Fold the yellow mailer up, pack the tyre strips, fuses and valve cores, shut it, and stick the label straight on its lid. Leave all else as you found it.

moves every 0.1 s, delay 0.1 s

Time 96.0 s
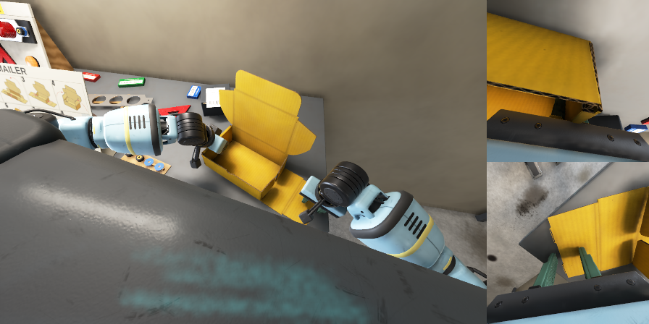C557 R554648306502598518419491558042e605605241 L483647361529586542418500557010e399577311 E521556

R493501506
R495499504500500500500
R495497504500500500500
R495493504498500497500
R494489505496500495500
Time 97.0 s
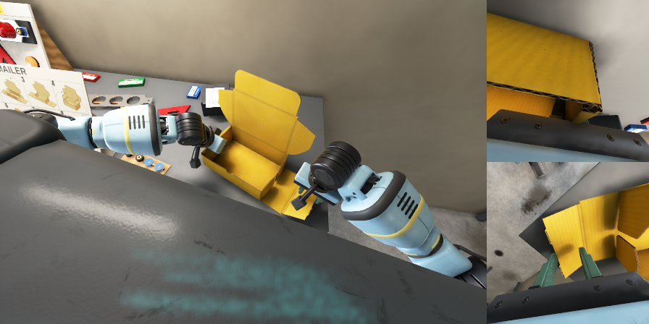C557 R549637310505599516419495558042e600602250 L483647362529586542417500556010e398577312 E521556

R465487523508499512500
R465498523507499511500
R472504519506500509500
R500497499501500503500
R530488477497500498500
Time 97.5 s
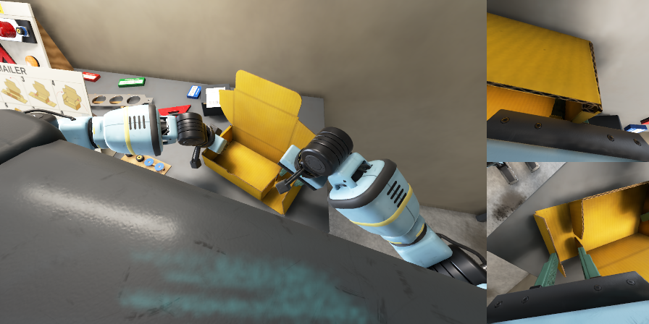C557 R536631320489596527421476556040e594602254 L484647361529586542418500557010e399577311 E521556

R545493468
R545505468499500499474e539498461
R537514474500500500500e533498462
R526515483
R515513489500500501500
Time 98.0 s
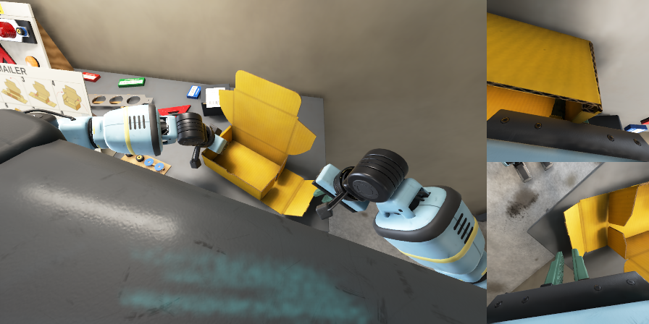C557 R555630306492596525420479556017e610601239 L483647361529586542418500557010e399577311 E521556

R508507495
R504503498
hold
hold
hold
R500523501500500500495
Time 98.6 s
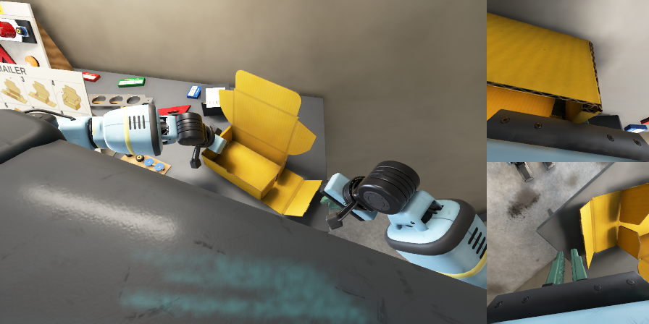C557 R560634302491596525420478556014e614601233 L483647361529586542418500557010e399577311 E521556

R500542502500501501486
R493536506501500502500
R483518514503500504500
R479507521509500513500
R481501524513500519500
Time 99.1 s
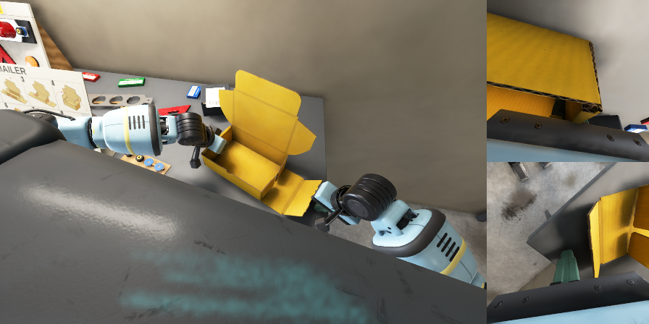C557 R557647305488595527421474556000e610606230 L483647361529586542418500557010e398577311 E521556

R486500523506500508500
R489501521495500492500
R490502516489500484500e478493546
R493503509487501482500
R494501505491500488500
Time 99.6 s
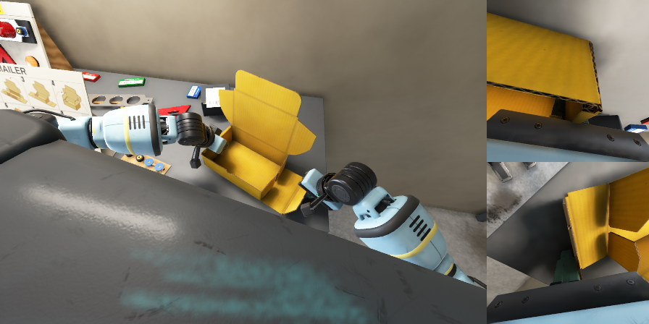C557 R549648315482593532423467555000e603607239 L483647361529586542418500557010e399577311 E521556

R494500505497500495500
R495495504503500501500
R494489504508501505510
R494484503516502511509
R492482503522502517522
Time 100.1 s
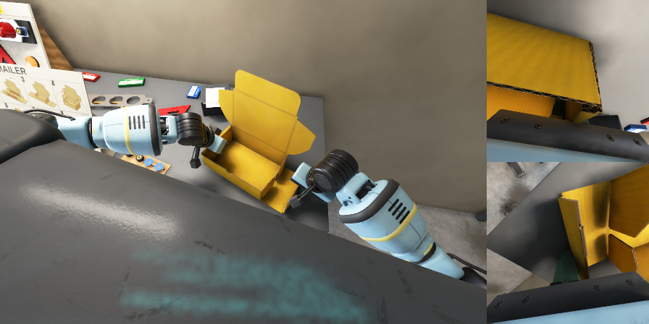C557 R548646317495596526421480558003e599606245 L483647361528586542417500556010e398577311 E521556

R490485504524502519500
R487488506524503519535
R483494509521504517500
R480497511517505513520
R480495513512506506500e481514493
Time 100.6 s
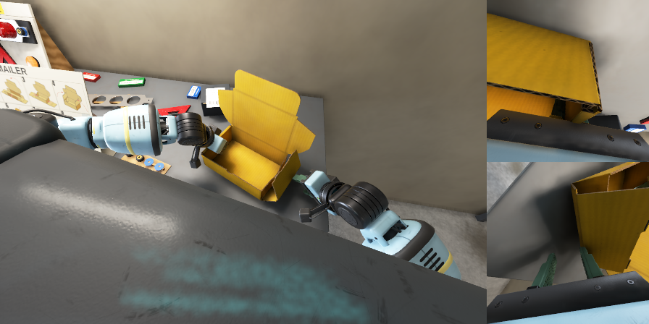C557 R545638319472573563437437545046e605612225 L483647361528586542417500556010e398577311 E521556

R481492513507506499500
R481490513502504494500
R481490513498503491500
R482492514494503486500
R481494514492502482500
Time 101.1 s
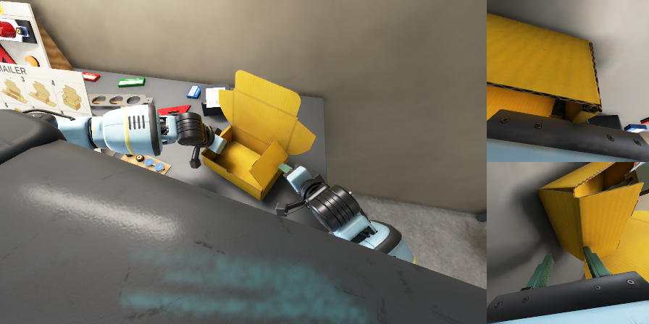C557 R535633325481566573439434544058e592617229 L483647361529586542418500557010e398577311 E521556

R483497513492501484500
R488499509493501488497
R492500507494501491500
R493500506495501493500
R495501504497500495500
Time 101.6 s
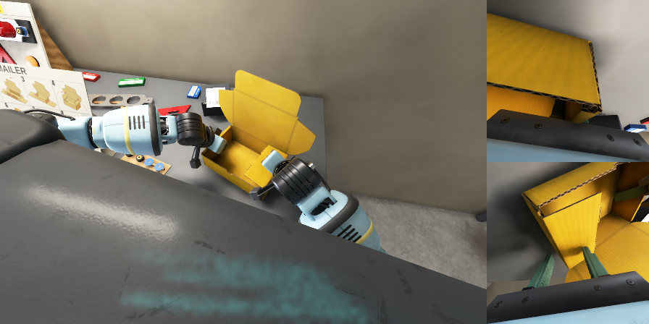C557 R527631331501577564426457553055e579614246 L483647361529586542418500557010e399577311 E521556

R497501503498500497500
hold
hold
hold
R500502502499499499500
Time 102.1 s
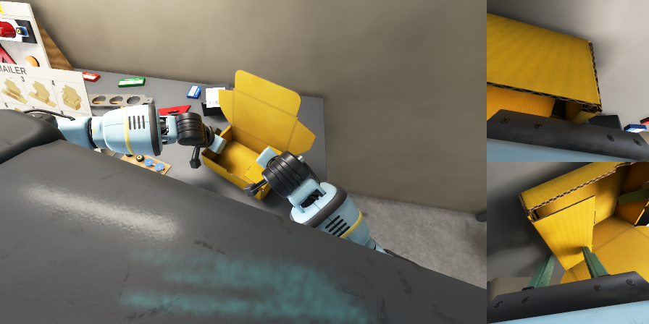C557 R526630332505579561425463554055e576613249 L483647361529586542418500557010e399577311 E521556

R499502503497499496500
R500504503494500492500e494492514
R500506502492500489495e491489518
R501508501491500487500
R501508501491500487489
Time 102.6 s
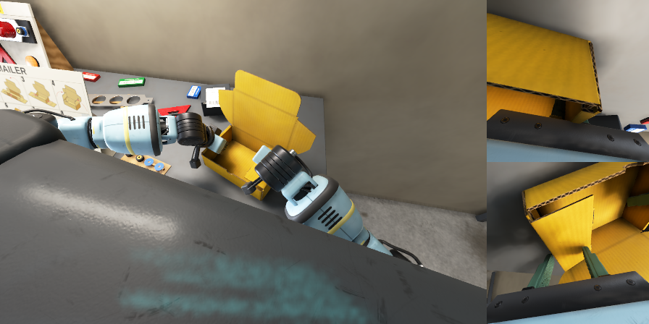C557 R526632332513582555421475556054e574610254 L483647361529586542418500557010e399577311 E521556

R503510500492500489500
R503513499493500491492
R504514499495500494500
R503514499497500497490
R504514498498500498492
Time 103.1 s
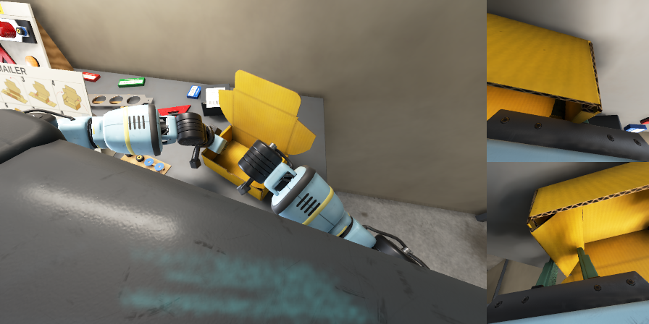C557 R527636331529585545418497557036e569607259 L483647361529586542418500557010e399577311 E521556

R503515499499500500490
R505516498500500500487
R506515497499500500479
R504512499
R501510501
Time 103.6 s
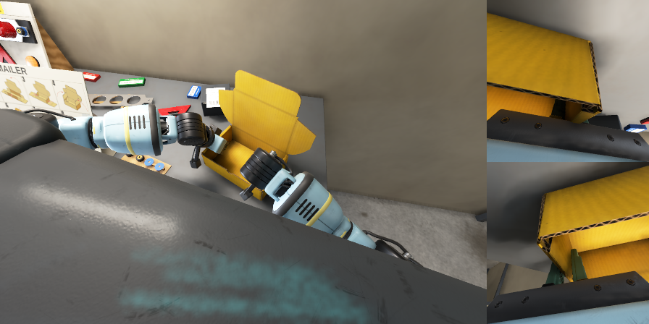C557 R529642330531584544418500557014e570608257 L483647361529586542418500557010e399577311 E521556

hold
R501511501
R501516501
R501521501
R501526501
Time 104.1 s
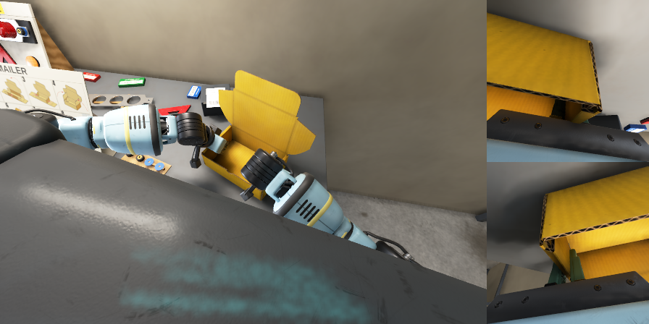C557 R529642330531584544418500558009e570609257 L483647362529586542418500557010e399577312 E521556

R501526501499500501500
R501524501
R501524501
R501524501
Re503503497
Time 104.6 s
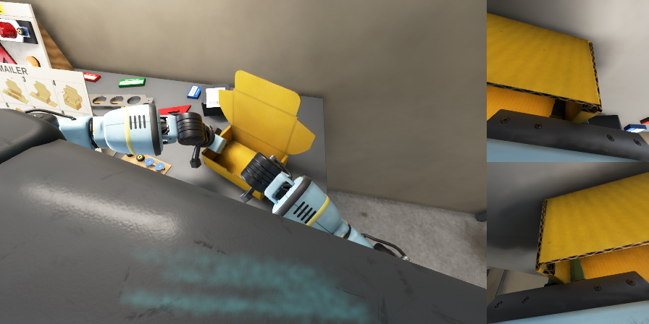C557 R529646330531584544418500558009e569609256 L483647362529586542418500557010e399577312 E521556

hold
hold
hold
hold
R502510502501500499512 L502508499503501498512
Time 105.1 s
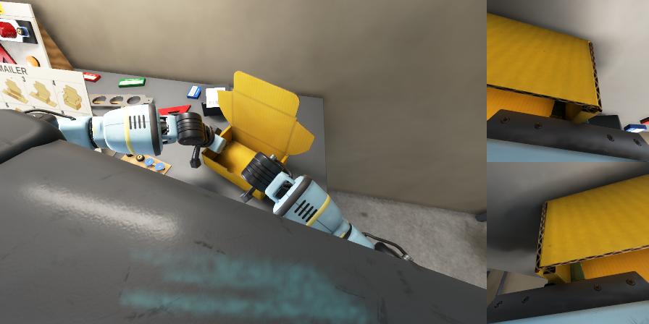C557 R529646330530586542418500558009e570609257 L483647362529586542418500557010e399577312 E521556

R501499502501499499515 L502499499503501498515
R501479501500500500500 L502481499502501499500
R501458501500500501500 L501461499501500500500
R498449498499500502500e500484514 L500449499499500501500e494474505
R502453496497499502507e503485513 L494455496496500503516
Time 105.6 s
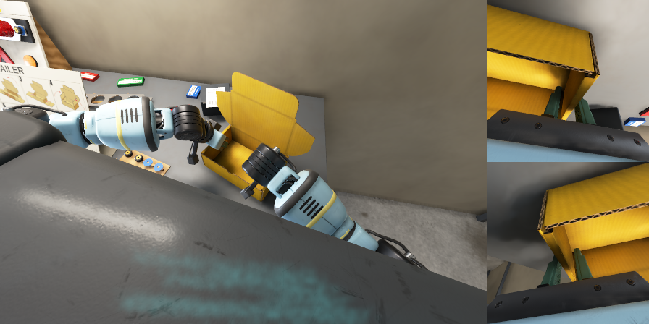C557 R529636329529587541418500558024e570607258 L484637360529586542418500558025e397573311 E521556

R526467490498497501500e524494500 L473473498491500507500
R550483481501495499505e547503482 L451491499487501512517
R562490477502494499500e558504471 L440499499485501514500
R563489477502493499504e558500467 L440499498484501514516
R563489477502493498500e557497463 L443500498485501513500
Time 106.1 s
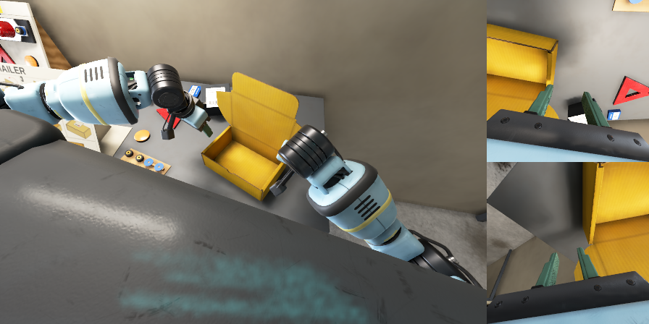C557 R547619322525587543415499552036e587604255 L466623360515595526419497559056e389561310 E521556

R563489478502493498505e555493459 L451500499487501512500
R562489478502493499500e553488454 L466500499491501509500
R561490478502494499505e549483450 L482501499495500505500
R557490479502494498500e543480450 L492502499
R549491482502495498500e535479454 L497502500499500501500
